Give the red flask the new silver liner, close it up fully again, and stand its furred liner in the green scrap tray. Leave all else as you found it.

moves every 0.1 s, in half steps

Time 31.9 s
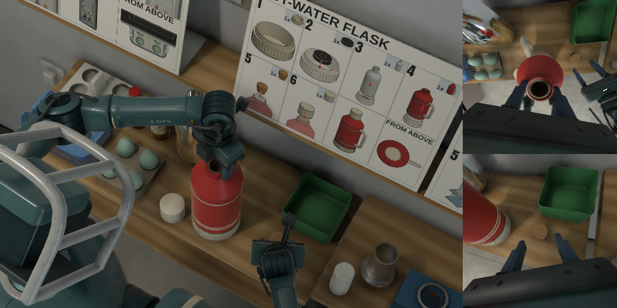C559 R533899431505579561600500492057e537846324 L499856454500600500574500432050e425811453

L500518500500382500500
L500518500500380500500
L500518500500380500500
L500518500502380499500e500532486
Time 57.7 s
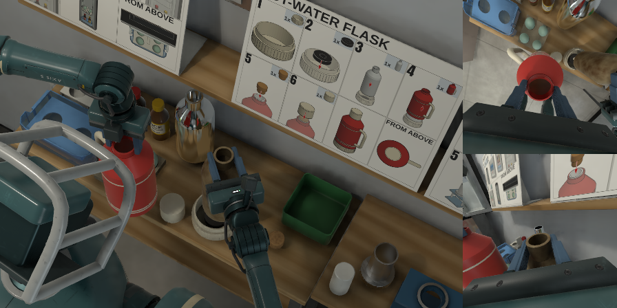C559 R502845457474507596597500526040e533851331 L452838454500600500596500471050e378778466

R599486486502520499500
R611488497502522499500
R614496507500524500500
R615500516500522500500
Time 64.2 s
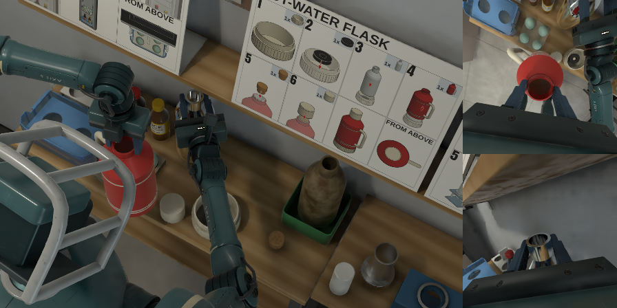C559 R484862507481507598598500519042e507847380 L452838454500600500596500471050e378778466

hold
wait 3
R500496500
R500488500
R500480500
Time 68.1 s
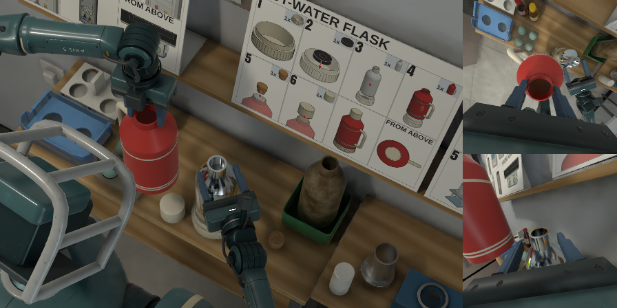C559 R498857454471507595596500529067e531851328 L465811455500600500594500466050e391767464

R539518430485508496500 L574412498500508500500
R546534440477510494500e488494436 L591434498502510499500
R551544453469512494500e483500454 L604460499502512499500
R551554468467514494500e476508473 L608484502502510499500
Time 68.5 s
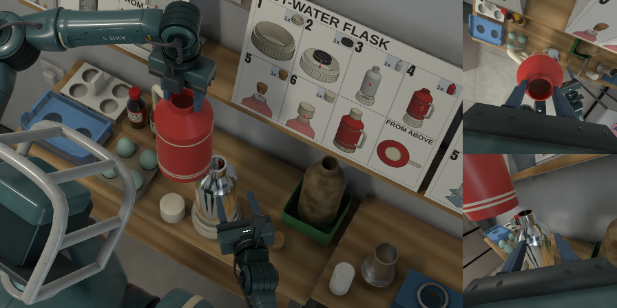C559 R509864440479526594598501521057e529850315 L486797454500600500591500458050e410760458

R548560475467516494500e474514486 L600500502502510499500
R544562482467516494500e478514500 L572526499
R543566485466516496500 L542552501502504499500
R543568488466516496500 L519578504
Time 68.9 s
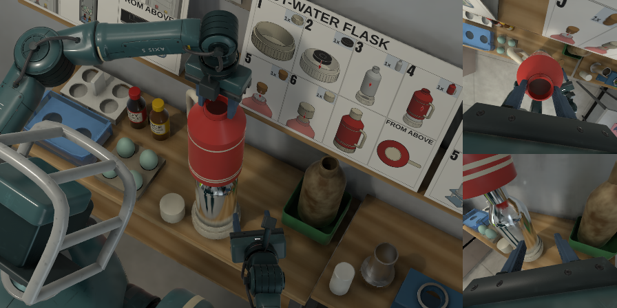C559 R518878437491549587599501510057e525853313 L499804455500600501589500455050e425762452

R542566491466514496500 L507590503
R542566491466514496500 L500594500
R542568491466514499500 L497596499
R539566490467516501500 L498594501
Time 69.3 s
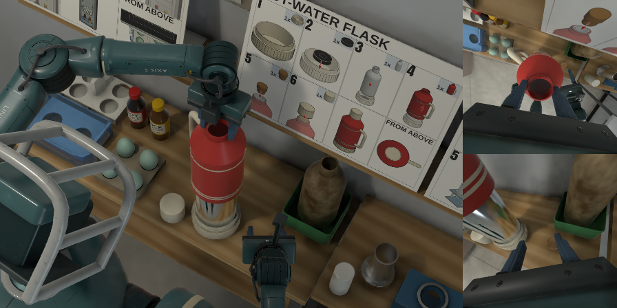C559 R526890435499566575600501501057e523855319 L499821455500600501589500455050e424772455

R538560491468514500500 L498594501
R529548492476510500500 L500590500
R520532494483508500500 L499582498
R509516496 L499564498
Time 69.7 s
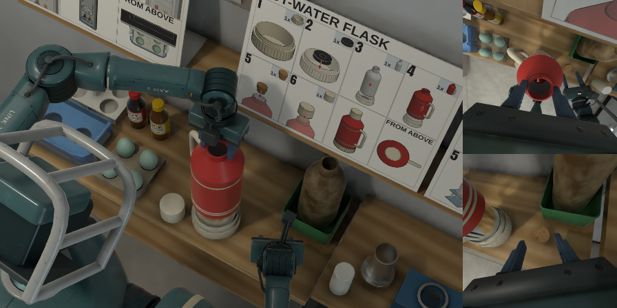C559 R533901434505579561600500492057e523856325 L499842455500600501589500455050e424781457

R503506498 L499546498
R500500500500500500500 L500524500
L500510500
hold
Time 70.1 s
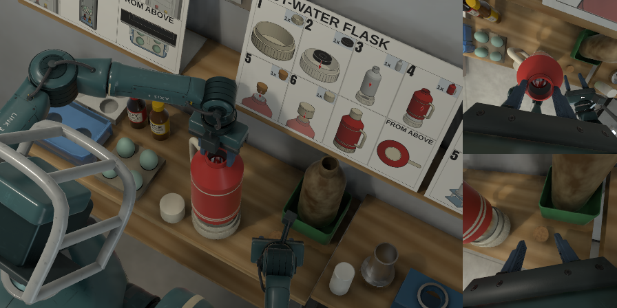C559 R533901434505579561600500492057e523856325 L499847455500600501589500455050e425785457

hold
hold
L502514499
L502530499
L501536497
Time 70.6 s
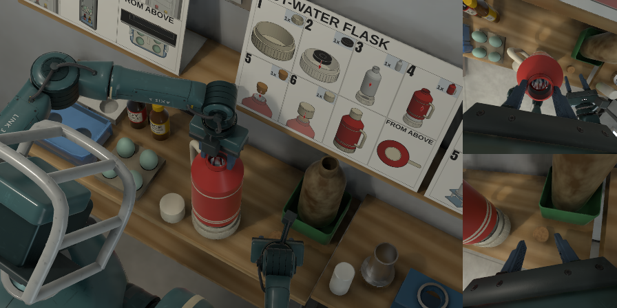C559 R533901434505579561600500492057e523856325 L500851455500600501589500455050e425786457

L499530498
L499526498
L500522500499508498500
L500516500500542500500
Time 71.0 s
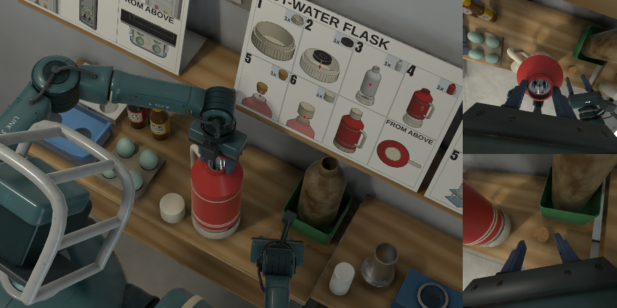C559 R533901434505579561600500492057e523856325 L499854455500600501588500453050e425789457

L502516499498580501500
L502516499499600503500
L502516499499606503500
L500516500498608501500
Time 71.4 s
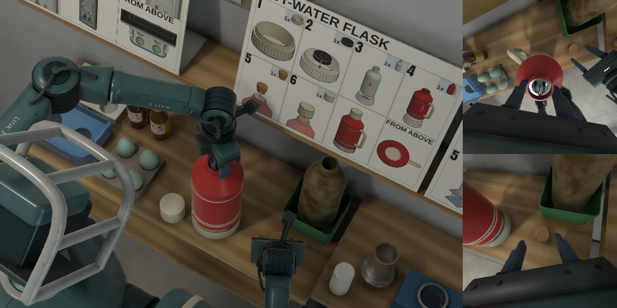C559 R533901434505579561600500492057e523856325 L500854455501600501535500406050e425789457

L500516500499608503500
L499516498499604503500
L501516497499604503500
L499516498499606503500
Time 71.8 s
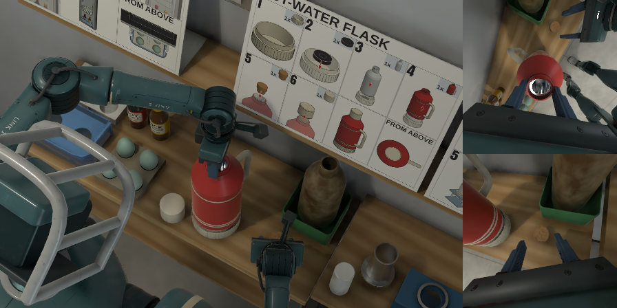C559 R533901434505579561600500492057e523856325 L499854455501600500462501408050e425790457

L501516497501606502500
L501516497501606502500
L501516497499606503500
L502516499499608503500
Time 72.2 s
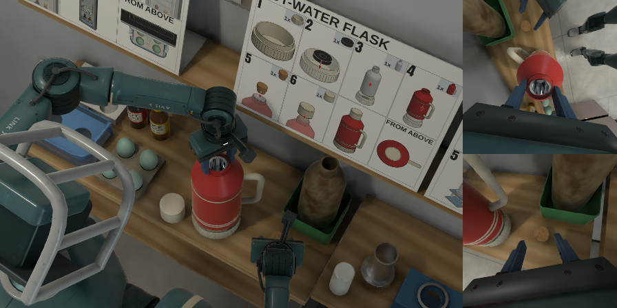C559 R533901434505579561600500492057e523856325 L500855455501600501409501458050e425790457

L501516497498608501500
L499516498498606501500
L499516496499604503500
L499516496499608503500
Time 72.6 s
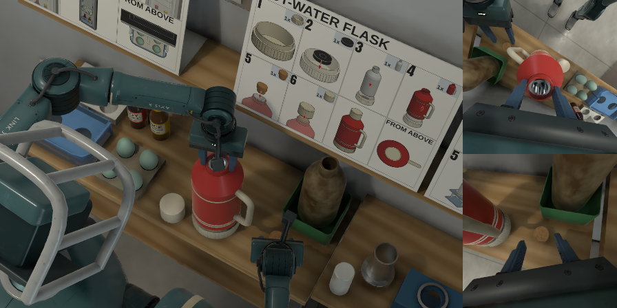C559 R533901434505579561600500492057e523856325 L500855455501600501402501522050e425791457

L498516497499600503514
L499508498499566503500
L499496498
L500484500
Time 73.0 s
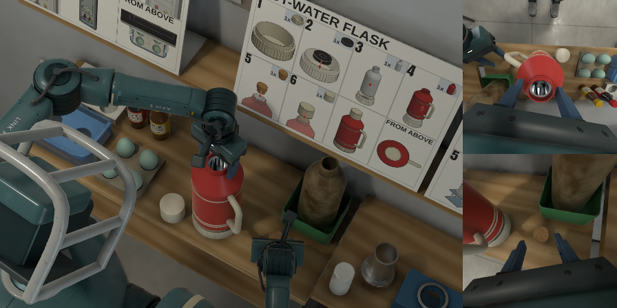C559 R533901434505579561600500492057e523856325 L500855454500600500424500565064e425791457

hold
hold
hold
hold
hold
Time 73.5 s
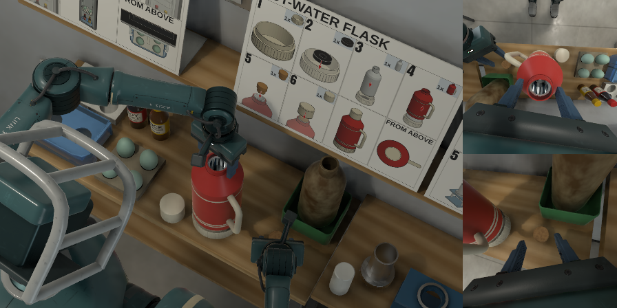C559 R533901434505579561600500492057e523856325 L499854455500600500424500565064e425790457

L500500500500454500500
L500500500500408500500
L500500500502384499500
L500500500502382499500
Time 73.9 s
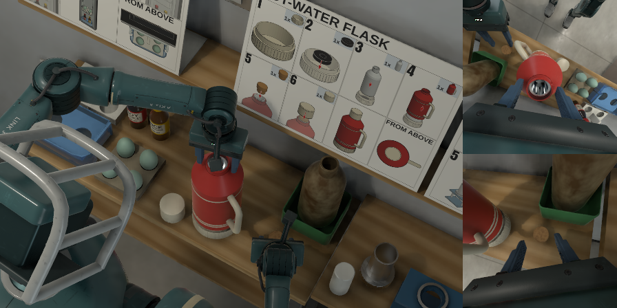C559 R533901434505579561600500492057e523856325 L499854455500600500402500518064e425790457

L500500500501384497500e501490502
L500500500501384497500
L500500500500384500500
L500502500500382500500
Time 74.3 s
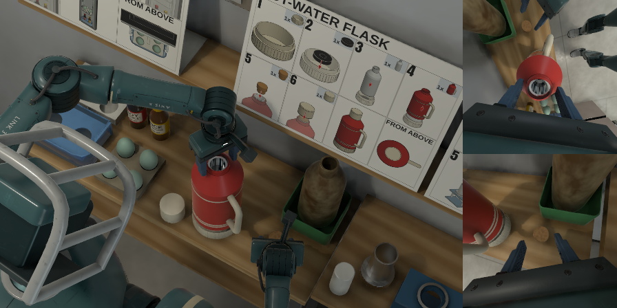C559 R533901434505579561600500492057e523857325 L499854455500600501421500439064e425789457

L500502500502384499500
L500500500501384497500
L500498500501382497500
L500500500500382500500
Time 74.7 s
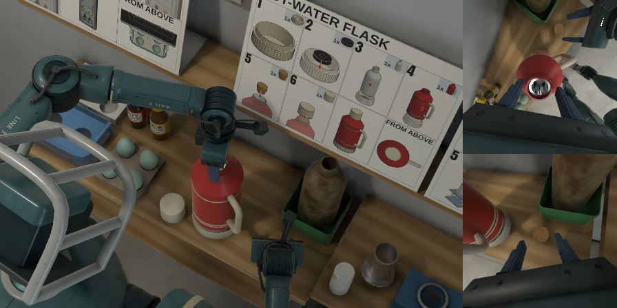C559 R533901434505579561600500492057e523857325 L499854455501600500491501400064e425789457

L500500500500382500500
L502500499502382499500
L500500500502382499500
L500500500500382500500
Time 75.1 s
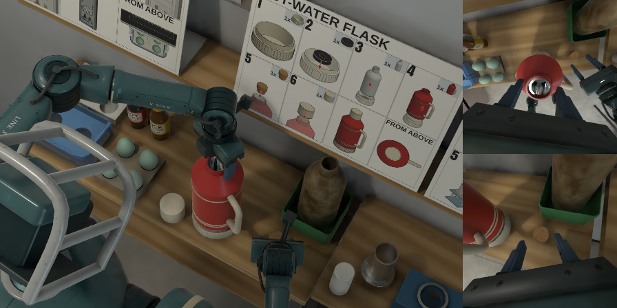C559 R533901434505579561600500492057e523857325 L500854455500600501561501421064e425788457

L500500500499384498500
L500500500502384499500
L498500501502382499500
L500500500502382499500
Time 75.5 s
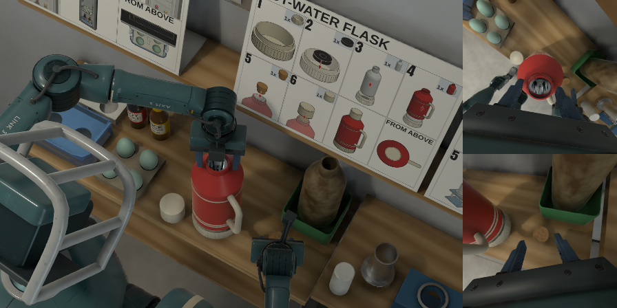C559 R533901434505579561600500492057e523857325 L499854455500600501600500502064e425788457

L500500500500382500500
L502500499500390500500
L500500500500430500500
hold
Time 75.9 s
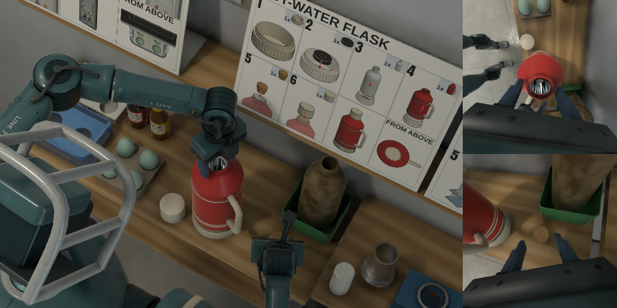C559 R533901434505579561600500492057e523857325 L500854455500600501574500567064e426787457

hold
L500500500500500500474
hold
hold
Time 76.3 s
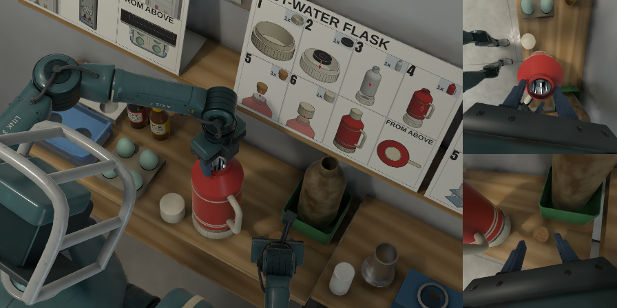C559 R533901434505579561600500492057e523857325 L499854455500600501572500569050e426787457

hold
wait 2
L500502500
L500510500
L500518500500508500500
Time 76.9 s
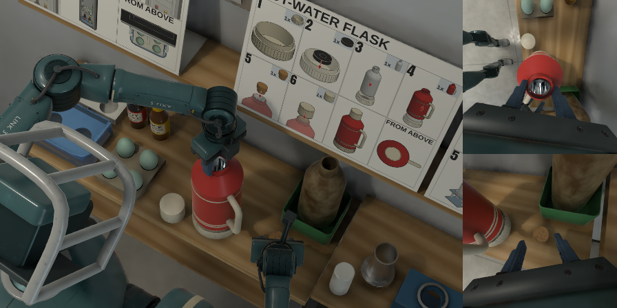C559 R533901434505579561600500492057e523857325 L500854455500600500572500569049e426787457

L499520498500546500500
R501502502 L499520498500590500500
L499520498500614500500
L499520498498618501500
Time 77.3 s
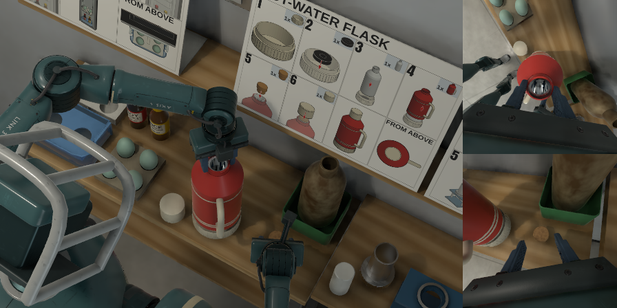C559 R533901434505579561600500492057e523857325 L500854455500600501597500524049e426788457

L500520500498618501500
L499520498498618501500
L499522498498620501500
L499522498499618503500
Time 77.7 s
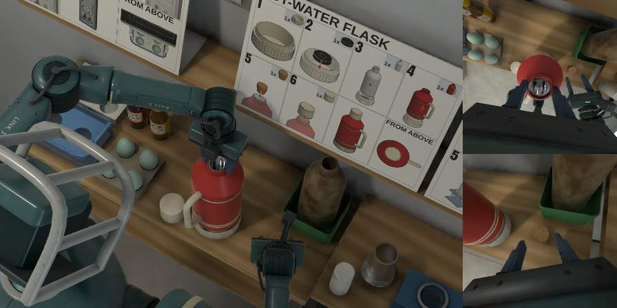C559 R533901434505579561600500492057e523857325 L500855455501600501588500453049e425789457

L499522498499618503500
L499522498499618503500
L499522498499618503500
L499522498501616504500
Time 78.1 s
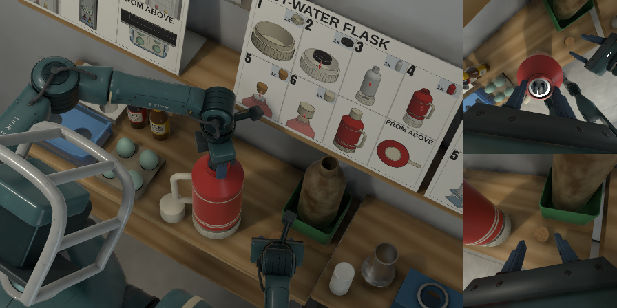C559 R533901434505579561600500492057e523857325 L500855455502600500513500401049e425790457

L499522498501618504500
L499522498501618504500
L499522498499618503500
L501522497499620503500
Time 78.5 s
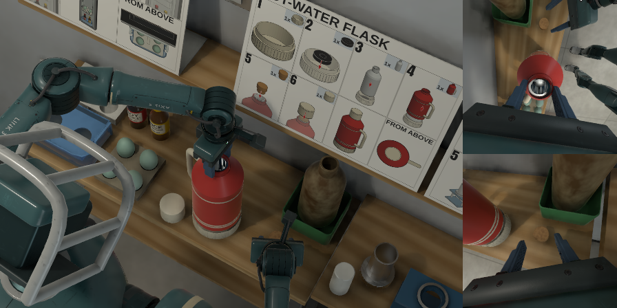C559 R533901434505579561600500492057e523857325 L500855455501600500436501423049e425790457

L501522497499620503500e505504497
L501522497499620503500
L498522497499618503500
L498520497501610502515
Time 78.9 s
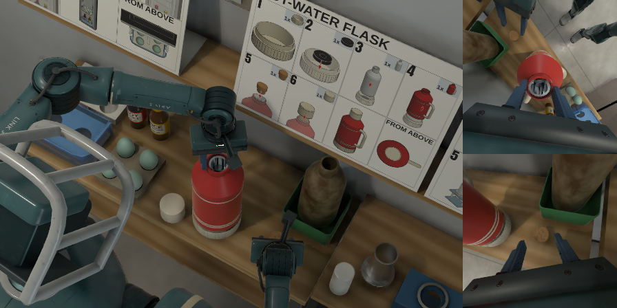C559 R533901434505579561600500492057e523856325 L500855455501600500400501497049e425790457

L498512497501572502500
L500492500501528502500
L500484500
hold
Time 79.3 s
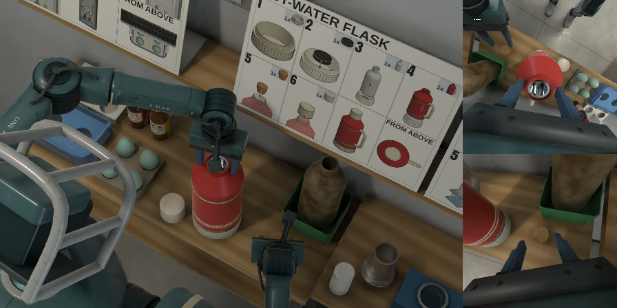C559 R533901434505579561600500492057e523856325 L499855454500600501404500528064e425790457

L501500502500500500500
hold
L500500500
L500500500500492500500
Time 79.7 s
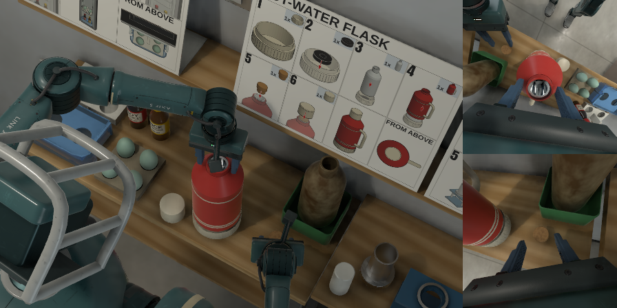C559 R533901434505579561600500492057e523856325 L499855455500600501404500528064e425790457

L500500500500454500500
L500500500500410500500
L500500500502388499500
L500500500502382499500
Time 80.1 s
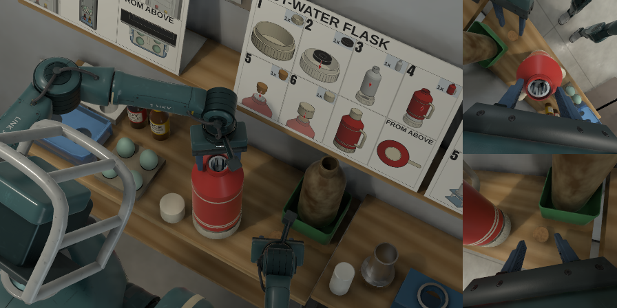C559 R533901434505579561600500492057e523856325 L499855455500600501403500477064e425790457

L500500500501382497500
L500500500501382497500
L500500500500382500500
L500500500500384500500
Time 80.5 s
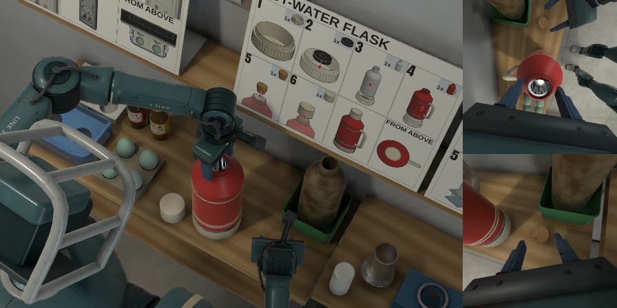C559 R533901434505579561600500492057e523856325 L499855455500600500452500412064e425789457

L500502500502382499500
L500502500502382499500e499490503
L500500500501382497500
L500498500501384497500
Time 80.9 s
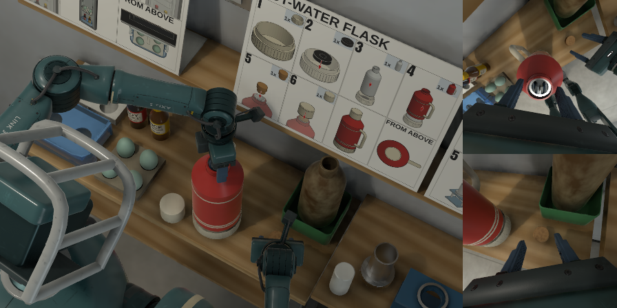C559 R533901434505579561600500492057e523856325 L500855455500600501533501406064e425788457

L500500500500382500500
L500500500500382500500
L500500500500384500500
L500500500502382499500
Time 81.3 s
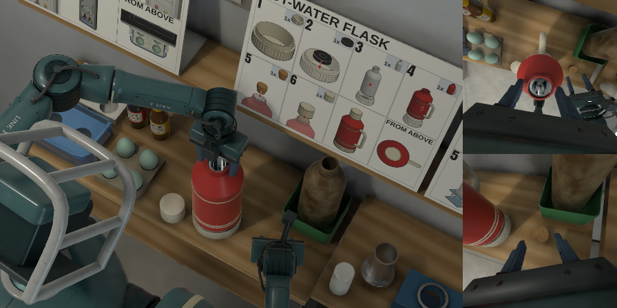C559 R533901434505579561600500492057e523856325 L499855454500600500592500461064e425788457

L500500500502382499500
L500500500502382499500
L500500500499382498500
L500500500499392498500
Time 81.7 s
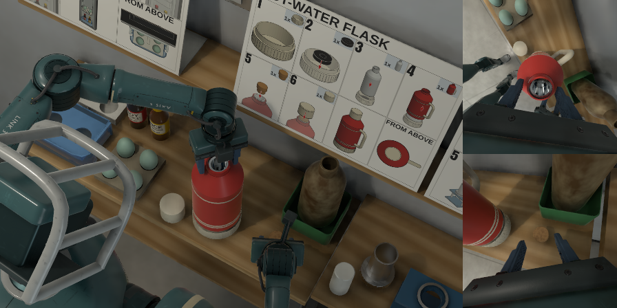C559 R533901434505579561600500492057e523856325 L500855454500600501590500543064e426787457

L500500500500428500500
hold
hold
L500500500500500500474
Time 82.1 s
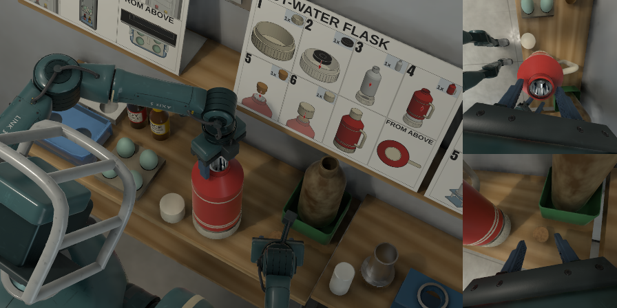C559 R533901434505579561600500492057e523856325 L500855454500600500572500569064e426787457

hold
hold
hold
L500502500
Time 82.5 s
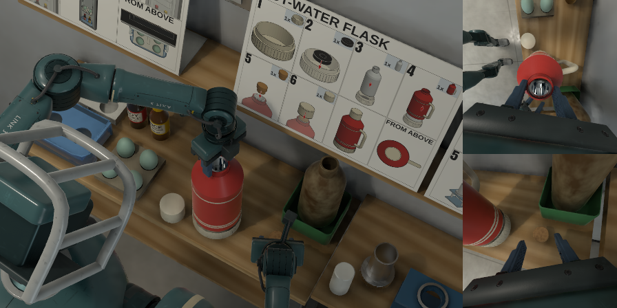C559 R533901434505579561600500492057e523856325 L500855455500600500572500569050e426787457

L500510500
L497520499500508500500
L497520499500548500500
L497522499500590500500
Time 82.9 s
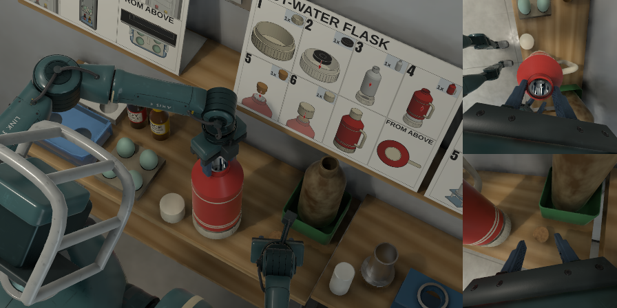C559 R533901434505579561600500492057e523856325 L500855455500600501581499559050e426787457

L498522501498612501500
L497522499498618501500
L499522498499618503500
L500522500499618503500
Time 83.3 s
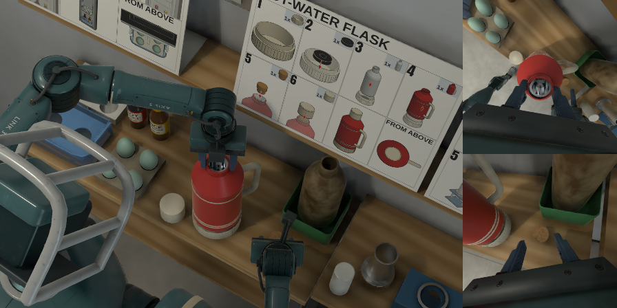C559 R533901434505579561600500492057e523856325 L500855455501600501598499482050e426788457

L497522499499618503500
L497522499499618503500
L500522500499618503500
L500522500499618503500
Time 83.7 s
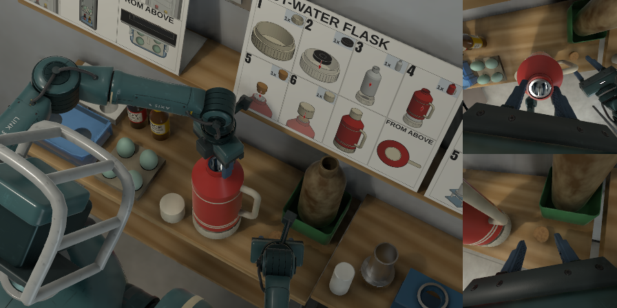C559 R533901434505579561600500492057e523856325 L500855455501600501562500421050e425789457

L499522498499618503500
L499522498499618503500
L499522498499618503500
L499522498499620503500
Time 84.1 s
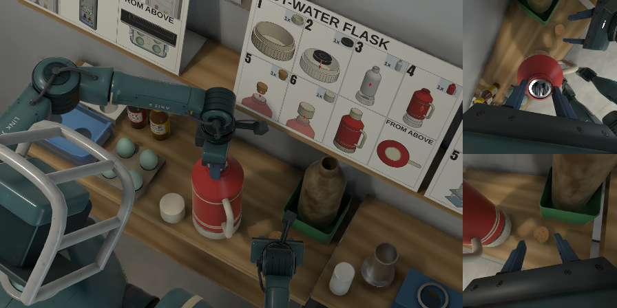C559 R533901434505579561600500492057e523856325 L500855455501600500473500404050e425790457

L499522498501620502500
L499522498501620502500
L499522498499620503500
L499522498499618503500
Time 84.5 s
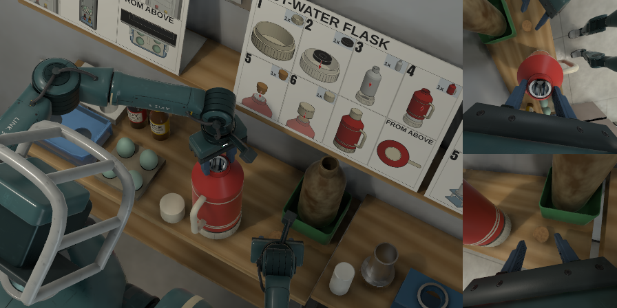C559 R533901434505579561600500492057e523856325 L500856455501600501410501456050e425790457

L499522498499618503500
L499520498499612503515
L498512497499574503514
L500496500
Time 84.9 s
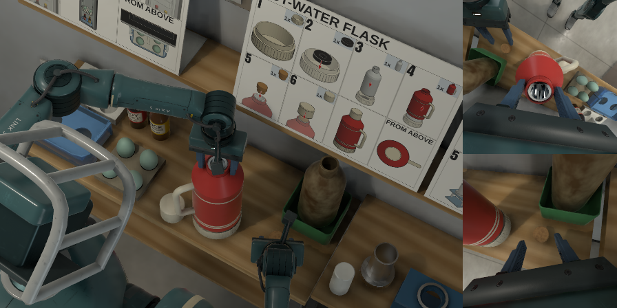C559 R533901434505579561600500492057e523856325 L500858455500600500404500527063e425792457

L500484500
hold
L500500500500500500500
hold
